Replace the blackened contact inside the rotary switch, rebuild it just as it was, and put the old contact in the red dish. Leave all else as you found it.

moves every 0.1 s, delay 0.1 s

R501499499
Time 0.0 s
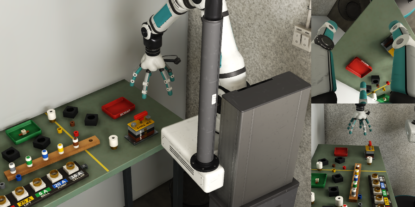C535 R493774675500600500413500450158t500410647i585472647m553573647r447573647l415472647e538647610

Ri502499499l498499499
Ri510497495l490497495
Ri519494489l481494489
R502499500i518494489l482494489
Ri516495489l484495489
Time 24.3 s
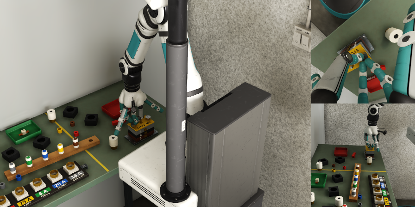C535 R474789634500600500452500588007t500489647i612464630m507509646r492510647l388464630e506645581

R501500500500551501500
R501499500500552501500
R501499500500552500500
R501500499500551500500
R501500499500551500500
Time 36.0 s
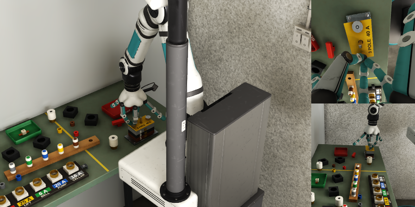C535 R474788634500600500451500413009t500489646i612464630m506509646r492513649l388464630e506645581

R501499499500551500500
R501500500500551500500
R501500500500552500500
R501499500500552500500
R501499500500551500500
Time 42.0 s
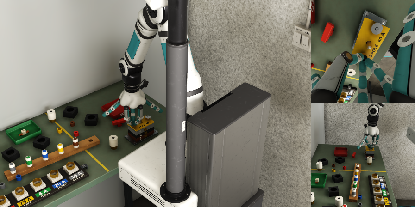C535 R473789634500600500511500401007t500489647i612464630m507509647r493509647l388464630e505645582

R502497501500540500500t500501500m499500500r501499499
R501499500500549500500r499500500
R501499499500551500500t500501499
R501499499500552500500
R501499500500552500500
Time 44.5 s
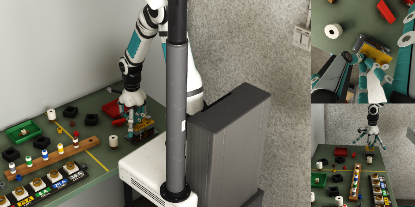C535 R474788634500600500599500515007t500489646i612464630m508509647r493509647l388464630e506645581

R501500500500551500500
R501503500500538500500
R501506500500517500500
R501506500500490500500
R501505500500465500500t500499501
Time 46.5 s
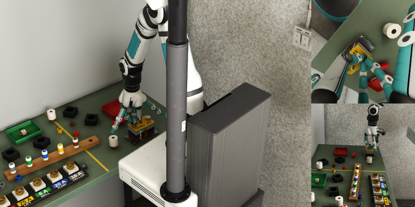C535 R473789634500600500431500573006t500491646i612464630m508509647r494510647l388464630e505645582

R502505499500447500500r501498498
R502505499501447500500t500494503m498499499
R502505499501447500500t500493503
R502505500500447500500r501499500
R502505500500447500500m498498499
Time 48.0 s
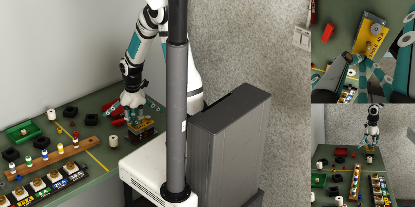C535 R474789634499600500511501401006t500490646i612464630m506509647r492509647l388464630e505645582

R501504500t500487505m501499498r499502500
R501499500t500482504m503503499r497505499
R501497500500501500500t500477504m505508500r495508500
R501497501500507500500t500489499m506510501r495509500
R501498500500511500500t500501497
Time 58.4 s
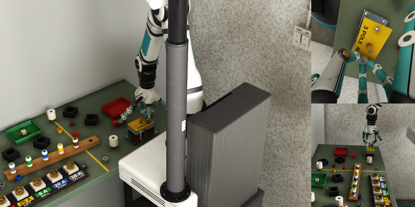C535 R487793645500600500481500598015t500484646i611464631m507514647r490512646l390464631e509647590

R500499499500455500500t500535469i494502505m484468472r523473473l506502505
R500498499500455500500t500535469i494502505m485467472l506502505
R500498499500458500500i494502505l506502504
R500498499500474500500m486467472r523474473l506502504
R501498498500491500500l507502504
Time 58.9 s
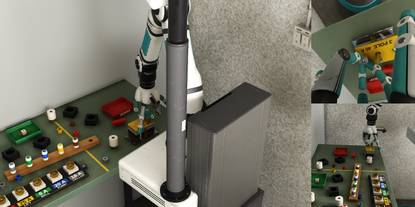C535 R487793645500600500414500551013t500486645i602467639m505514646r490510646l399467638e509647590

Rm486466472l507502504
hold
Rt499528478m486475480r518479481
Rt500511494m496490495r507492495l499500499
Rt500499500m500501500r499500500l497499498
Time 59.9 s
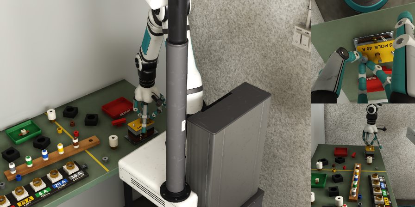C535 R487790645500600500410500544018t500483645i600467640m506516646r488512646l404469641e509647588

Rt500498501i506498495m504502501r499503500l492497495
Rt500498501i507498495m504501501r499503500l488496492
Rt500498501i507498494m504500501r500503501l487496491
R501499500500503500500t500500501i510497492m502498501r501500501l489497491
R501499500500521500500t500504501m499495501r503497501
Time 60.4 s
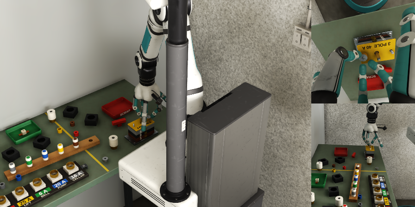C535 R487789645500600500411500545024t500480646i606465635m511517646r488516646l392465634e510646587

R501499500500540500500m498496500
R501499499500549500500t500505500m497495500r504496500
R501499499500550500500t500505500m496495500r504495500
R501499499500550500500t500502499m498498499r502498499
R500499500500550501500t500506497i497501503m496495497r503495497l504501504
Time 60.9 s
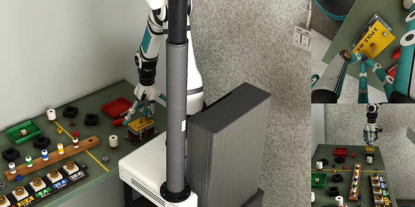C535 R487789645500600500469500595011t500487647i612463629m508511647r492511647l387464629e510646587

R500499500500550501500t500501500i500500499m499499499r501499499l500499500
R501500500500550500500t500503499i499500501m498497499r502497499l501500501
R501500500500550500500t500503498i497501503m497496498r503497498l503501503
R501499499500550500500t500503498i495502504l506502505
R501499499500550500500t500498501i503499497m500501500r500501500l499500499
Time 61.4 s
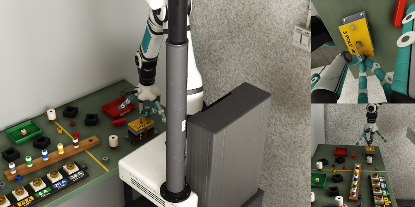C535 R487789645500600500568500573002t500492644i609465633m507507645r493507645l391464632e510646587

R501499499500550500500t500500501i503499497m498500500r502500500l498500498
R501499500500550500500t500501500i498501502m498499499r503499499l503501502
R501499500500550500500i494502505l506502505
R501500500500550500500t500498502i502499498m500501501r500501501l497499497
R501500499500550500500
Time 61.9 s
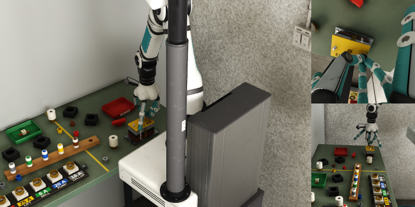C535 R487789645500600500600500496002t500492644i607465635m507507645r494507645l394466635e510646587

R501499499500549500500r500502501
R500500500501546500500i503499497m499501500
R500504500501529500500
R501507499500506500500
R501505499500479500500
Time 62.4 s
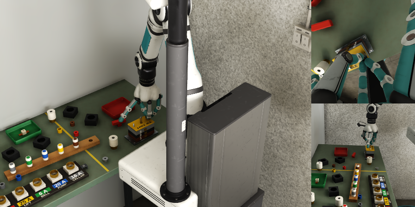C535 R487790645500600500572500430006t500489647i612463629m507508646r493508646l387464629e509646587

R500505500500458500500r501501501
R500504500500449500500
R500504500500447500500r502502501
R500505500500447500500m499502501r502503501
R500505500500447500500
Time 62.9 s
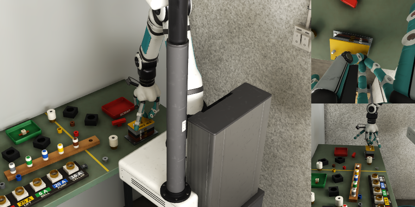C535 R488790645500600501599499514005t500489647i613463629m507508646r493507646l387464629e509646588

R500505500499447501500m499502502r502504502
R500505500499447501500t500500499
R500505499500447500500r503504502
R500505499500447500500r503505502
R501505499499447500500m500503501
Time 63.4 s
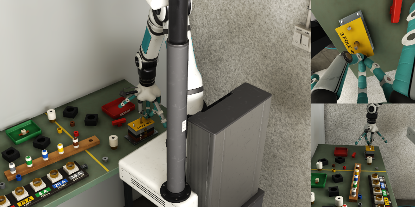C535 R487790645500600501543499590005t500489646i613463629m506508647r492507646l387464629e509646587

R501506499499447500500m500503501r504506501
R501506499499447500500t500500501
R500505498499447500500m500504502r504507502
R501505498499447500500r503507502
R501505499500447500500
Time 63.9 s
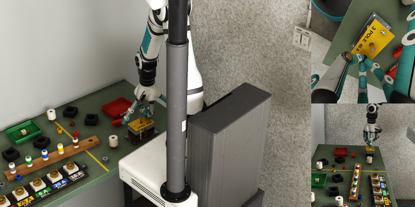C535 R487790645500600501456499590005t500490646i613463629m506508646r493508646l387464629e509646588

R501506499500447499500
R501506499499447499500t500498501r503507502
R501506499499447499500r501502501
R501506499500447500500m500504502
R501506498500447500500
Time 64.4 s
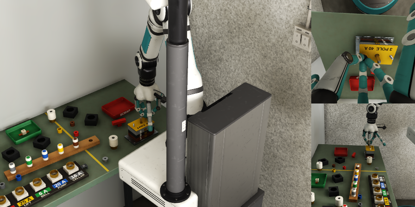C535 R487790645500600500401500512005t500490646i613463629m507508646r494508646l387464629e509646588

R501506499500447499500t500498501r501503501
R501506499500447499500
R502506499500447499500t500497501r501504501
R502506499500447499500
R501506499500447500500t500499501
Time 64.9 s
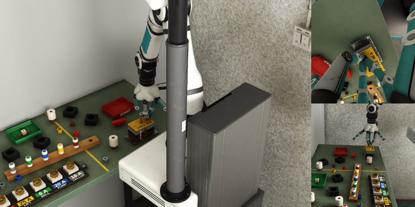C535 R487790645500600500436500423006t500488647i613463629m506509646r493508646l387464629e509646587

R501506499500448500500t500501500
R502506500500463499500t500502499
R501506500500484499500r502505501
R501506500500496500500m501504502
hold
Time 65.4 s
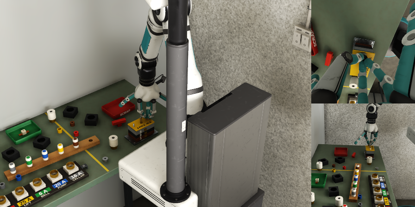C535 R487790645500600500493500400006t500489646i613463629m506509646r493508646l387464629e509646588

hold
R501501499
R502497499500503500500
R502496499500521500500m501501501r501500500
R501497500500541500500m499498499r500497499
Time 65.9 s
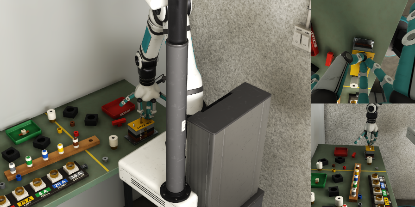C535 R488789645500600500486500401010t500489646i613463629m507512648r493512648l387464629e510646587

R500499499500550500500
R500500500500552500500
R501499500500551500500m499499499
R501499500500551500500
R501500499500552500500
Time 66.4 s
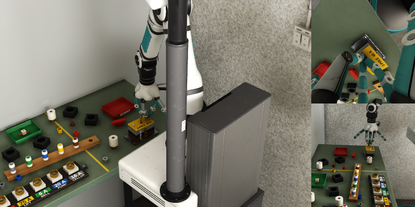C535 R488789645500600500411500454007t500489646i613463629m507510647r492510647l387463629e510646587

R501500499500552500500
R501499500500551500500
R501499500500551500500
R501500500500552500500
R501500499500552500500
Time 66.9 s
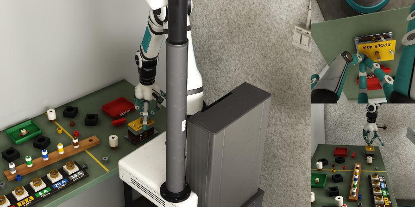C535 R488789645500600500418500558007t500489646i613463629m507509647r492509647l387463629e510646587

R500500499500551500500
R500499500500551500500
R501499500500552500500
R501499500500552500500
R501500499500551500500
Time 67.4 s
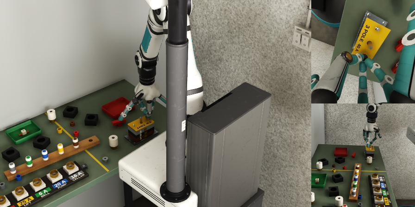C535 R488789645500600500494500600007t500489646i613463629m507509647r492509647l387463629e510646587

R501500499500551500500
R501500500500552500500
R501499500501552500500
R501499499501551500500
R501499499500551501500
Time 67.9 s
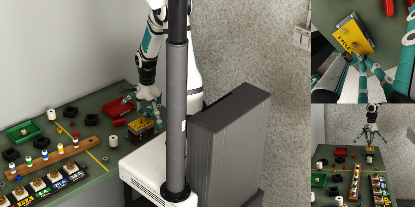C535 R488789645500600500586500552007t500489646i613463629m507509647r492509647l387463629e510646586

R501500500500552501500
R501500500500552500500
R500499499500551500500
R500499499500551500500
R501500499500551500500
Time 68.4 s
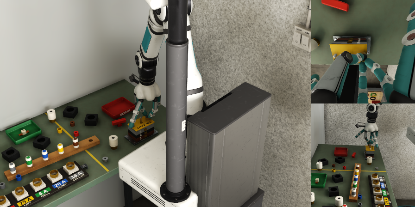C535 R487789645500600500590500457007t500489646i613463629m507509647r492509647l387463629e510646587

R501503500500536500500
R501506500500514500500
R501506500500487500500
R501503499500463500500
R500503499500451500500r502500500
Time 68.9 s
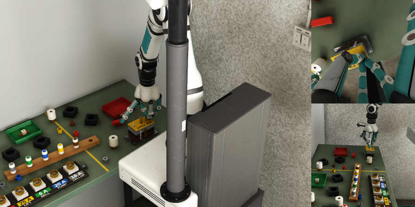C535 R488790645500600500582500443007t500489646i613463629m506509646r492509647l387464629e509646588

R500503499500447500500m500499500
R501503499500447500500
R501503499500447500500t500499501r503500500
R501503499500447500500
R501504499499447500500
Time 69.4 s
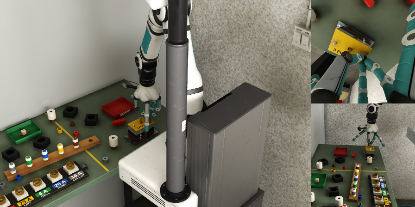C535 R488790645500600501589500546006t500489647i613463629m507509647r493509647l387464629e509646588

R501504499499447500500
R501504499500447500500
R501504498500447500500r503500499
R501504498500448500500
R501504498500448500500m499499500r503500499
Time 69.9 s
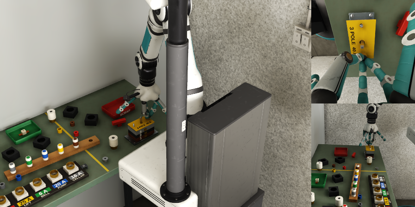C535 R487790645500600501520500598006t500489647i613463629m507509647r493509647l387464629e509646588

R501504499500447499500
R501504499500447499500r504500499
R502504499499447500500r503500499
R502504499499447500500r501500500
R502504499500447499500
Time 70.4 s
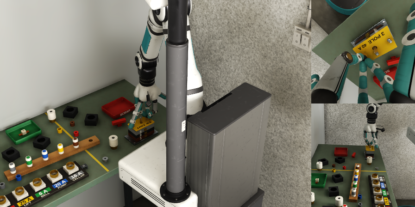C535 R487790645499600500429499570006t500489647i613463629m507509647r493509647l387464629e509646588

R502504499500447499500
R502504499500447500500m499499499
R502504499500447500500
R502504499500447499500t500498500
R502504500500447499500
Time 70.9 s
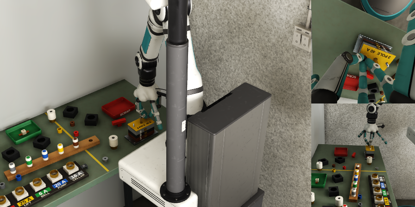C535 R487790645500600500405500469006t500489646i613463629m507510647r493509647l387464629e509646588

R502504500500447500500
R502504500500447500500m499498500
R502504500500447500500t500499501
R502504500500447499500
R502504500500457499500
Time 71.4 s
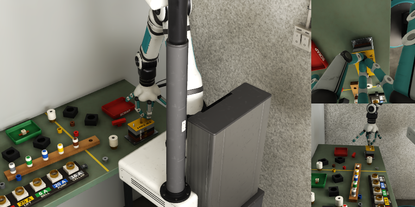C535 R487790645499600500465500406007t500488646i613463629m506509647r492508647l387464629e509646588

R502504500500478500500m500498499r502501500
hold
Rt500500501r503502500
Rm500497500
R501502500
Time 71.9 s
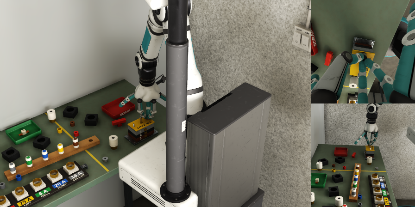C535 R487790645500600500493500400007t500489647i613463629m506510647r492509647l387464629e509646588

R502498500m500497499
R502495500500509500500m501497499r502500500
R501496500500530500500m499499499r501499500
R501498500500546500500t500500499m499501499
R501499500500551500500m499502500r500499499
